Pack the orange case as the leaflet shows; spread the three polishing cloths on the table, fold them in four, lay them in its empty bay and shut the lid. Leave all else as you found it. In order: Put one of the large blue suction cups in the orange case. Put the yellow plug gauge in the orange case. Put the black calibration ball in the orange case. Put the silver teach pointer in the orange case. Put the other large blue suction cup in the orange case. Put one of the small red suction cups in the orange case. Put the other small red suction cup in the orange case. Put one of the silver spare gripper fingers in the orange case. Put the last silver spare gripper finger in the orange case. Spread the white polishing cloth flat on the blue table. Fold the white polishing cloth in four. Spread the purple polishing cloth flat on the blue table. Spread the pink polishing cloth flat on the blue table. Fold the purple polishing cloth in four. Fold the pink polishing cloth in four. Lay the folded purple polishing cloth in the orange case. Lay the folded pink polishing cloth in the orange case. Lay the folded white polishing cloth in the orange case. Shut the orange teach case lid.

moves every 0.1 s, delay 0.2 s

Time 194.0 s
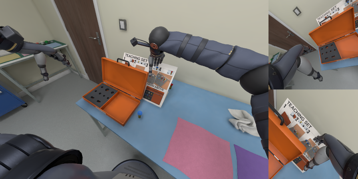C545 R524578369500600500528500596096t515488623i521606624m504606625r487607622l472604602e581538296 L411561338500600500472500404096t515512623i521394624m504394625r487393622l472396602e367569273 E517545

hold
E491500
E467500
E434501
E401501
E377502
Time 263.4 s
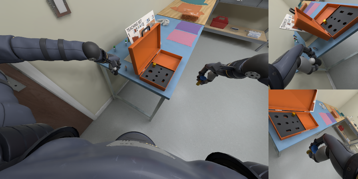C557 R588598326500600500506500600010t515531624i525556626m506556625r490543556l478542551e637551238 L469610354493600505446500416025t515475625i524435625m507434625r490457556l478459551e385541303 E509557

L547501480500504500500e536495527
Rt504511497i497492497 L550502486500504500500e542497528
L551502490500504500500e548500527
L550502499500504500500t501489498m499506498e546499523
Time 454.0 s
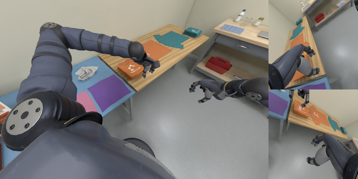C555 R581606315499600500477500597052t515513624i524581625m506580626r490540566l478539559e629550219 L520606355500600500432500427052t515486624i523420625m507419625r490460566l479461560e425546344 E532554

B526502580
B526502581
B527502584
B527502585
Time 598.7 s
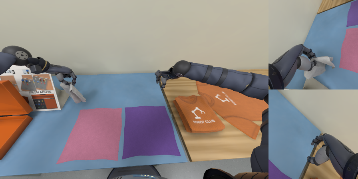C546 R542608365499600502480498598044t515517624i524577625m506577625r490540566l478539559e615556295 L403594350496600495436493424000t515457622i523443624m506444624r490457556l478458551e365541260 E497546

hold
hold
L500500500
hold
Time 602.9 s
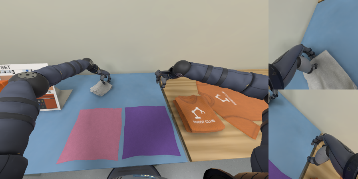C546 R542608365499600502480498598044t515517624i524577625m506577625r490540566l478539559e615556295 L438630395493599491436488424020t515471624i524435625m507435625r490460564l479461558e407558308 E497546

L508491510504500497500t500502500l500500501
L506486508505500496500t500501500i500499500m500498500
L504481505505500496500t500503500i500497500m500497500
L500474500506500496500i500497500
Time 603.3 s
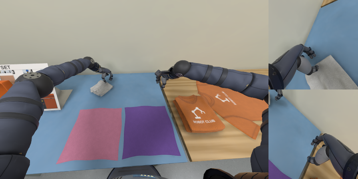C546 R542608365499600502480498598044t515517624i524577625m506577625r490540566l478539559e615556295 L442627399497600496436495423033t515477624i524429625m506429625r490460566l478461559e410559309 E497546

L497468495506500496500t500504500i500496500m500497500e477479488
L491464489504500496500t500503500i500497500m500497500
L489467486502500497500
L493479490
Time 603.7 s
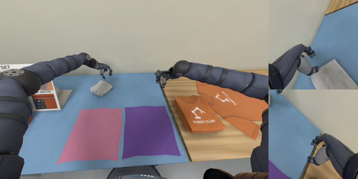C546 R542608365499600502480498598044t515517624i524577625m506577625r490540566l478539559e615556295 L441615399503600504436505423040t515481624i524425625m506426625r490460566l478461559e403554306 E497546

hold
L500500500
hold
hold
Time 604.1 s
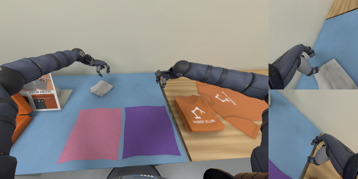C546 R542608365499600502480498598044t515517624i524577625m506577625r490540566l478539559e615556295 L439608396505600506436507423043t515482624i524424625m507424625r490460566l478461559e397548302 E497546

hold
hold
B499500500
B492500501
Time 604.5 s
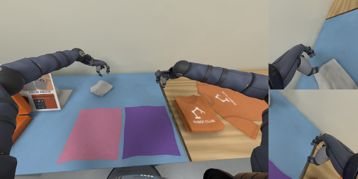C546 R542608365499600502480498598044t515517624i524577625m506577625r490540566l478539559e615556295 L439608396505600505436507423043t515482624i524424625m507424625r490460566l478461559e397548302 E497546

B479500504
R500498497500500500500 B464500507
L500496495 B453500510
B445499511
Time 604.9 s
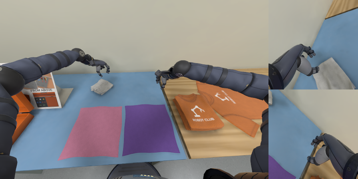C546 R542609364499600501480499598044t515517624i524577625m506577625r490540566l478539559e615555295 L439609395505600505436506423043t515482624i524424625m507424625r490460566l478461559e397548302 E497546

B440499512
B441499511
B447499509
B457500507
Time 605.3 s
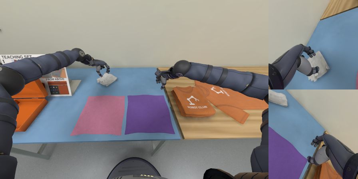C546 R542608365499600501480498598044t515517624i524577625m506577625r490540566l478539559e615556298 L439608396505600505436507423043t515482624i524424625m507424625r490460566l478461559e397548306 E497546

B470500504
B485500503
hold
hold
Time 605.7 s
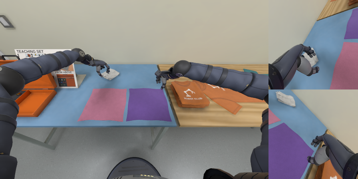C546 R542608365499600502480498598044t515517624i524577625m506577625r490540566l478539559e615556297 L439607396505600506436507423043t515482624i524424625m507424625r490460566l478461559e397548304 E497546

hold
hold
hold
hold
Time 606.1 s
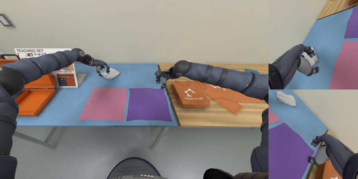C546 R542608364499600501480499598044t515517624i524577625m506577625r490540566l478539559e615555295 L439608396505600505436507423043t515482624i524424625m507424625r490460566l478461559e397548301 E497546

hold
hold
Le498506499
Le496513498
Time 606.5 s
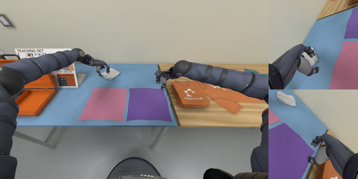C546 R542608365499600501480499598044t515517624i524577625m506577625r490540566l478539559e615555295 L439608396505600505436507423043t515482624i524424625m507424625r490460566l478461559e397548302 E497546

Le496518499
Le497516499
Le498515500
Re500499500 Le499515499
